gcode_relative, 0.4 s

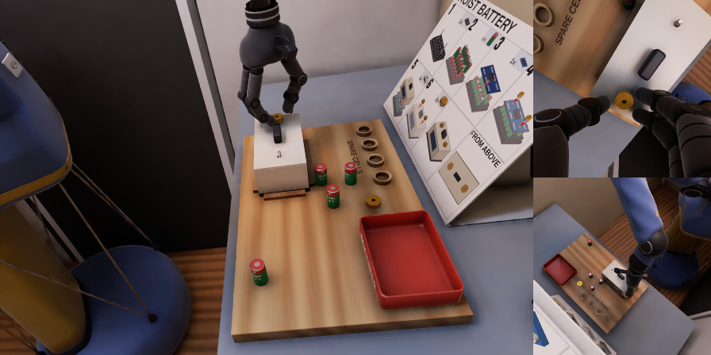R 597 -433 129, 0 0 -100, -100 0 0, 30, tips 0 -27 176, 15 25 178, -15 25 178. Base. Camera 286 -1038 515, 30 71 -64, 86 -50 -15

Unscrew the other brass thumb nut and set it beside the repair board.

G91 G1 X-0.3 Y-0.9 Z0.3 A0.2 B0.1 C-42.4 S30.2
